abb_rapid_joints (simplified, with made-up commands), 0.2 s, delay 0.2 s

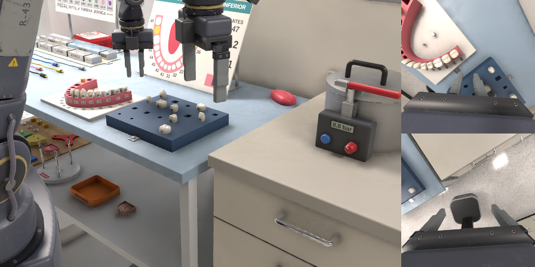R joints -27 20 -10 93 -16 74 30, 443 -139 253, 0 1 -100, -12 -99 -1, 110. L joints 29 42 21 68 -36 70 59, 555 405 112, 0 0 -100, 87 -49 0, 25. Torso joints 514. Base. Camera 35 -781 511, 48 77 -42, 85 -53 -1
T_ROB_R: MoveAbsJ [-27.3,20.2,-9.8,92.8,-16.1,73.8,30.4], v10, fine, tool0;
T_ROB_R: g_MoveTo 110.0;
T_ROB_L: MoveAbsJ [29.3,42.3,20.9,67.9,-36.0,70.0,58.9], v10, fine, tool0;
T_ROB_L: g_MoveTo 24.6;
Set_torso [514.3];
Set_base [0.0,0.0,0.0];

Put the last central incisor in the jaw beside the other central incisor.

T_ROB_R: MoveAbsJ [-27.3,20.2,-9.8,92.9,-16.1,73.7,30.4], v10, fine, tool0;
T_ROB_L: MoveAbsJ [21.6,44.2,13.5,69.9,-32.1,65.6,101.4], v200, fine, tool0;
